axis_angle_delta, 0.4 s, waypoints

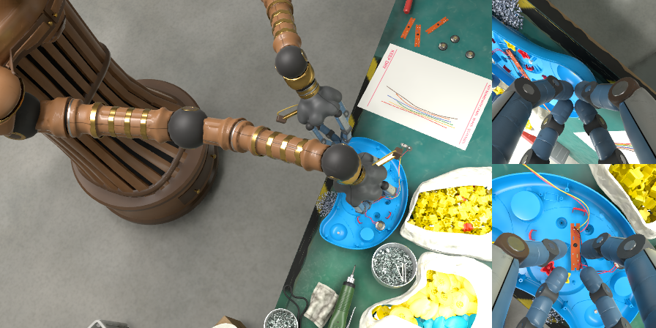R 986 -46 846, 27 18 -95, 6 -98 -17, 30, tips 0 -25 179, 24 0 178, 0 24 178, -24 0 178. L 856 71 820, 56 -25 -79, -79 13 -60, 10, tips 0 15 179, 15 0 179, 0 -15 179, -15 0 179. Camera 1021 -472 2180, -26 26 -93, 91 39 -15

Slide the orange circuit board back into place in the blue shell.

right position: 1.5 0.7 -0.4; rotation: -0.90 -0.43 0.09 0.7; gripper: 3.0; thumb: 0.0 0.0 0.0; index: 0.0 0.0 0.0; middle: 0.0 0.0 0.0; ring: 0.0 0.0 0.0
left position: 0.0 0.0 0.0; gripper: 1.0; thumb: 0.0 0.0 0.0; index: 0.0 0.0 0.0; middle: 0.0 0.0 0.0; ring: -0.1 0.0 0.0
